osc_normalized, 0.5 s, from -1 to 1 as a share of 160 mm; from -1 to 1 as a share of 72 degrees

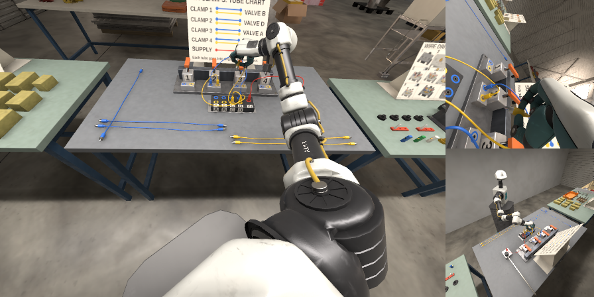R 625 -549 170, 53 -16 -83, 69 65 32, 1, tips 18 34 106, 18 56 108, 7 45 62, -10 44 55, -22 42 51. Base. Camera 102 -52 503, 43 -38 -82, -59 -80 6

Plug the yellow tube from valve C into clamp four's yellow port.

[-0.307, -0.609, -0.147, -0.301, -0.177, 0.113, 1.00, 0.000, -0.007, 0.006, 0.001, 0.006, 0.000, 0.000, 0.000, 0.000, 0.000, 0.000, 0.000, 0.000, 0.000, 0.000, 0.000, 0.000, 0.000]
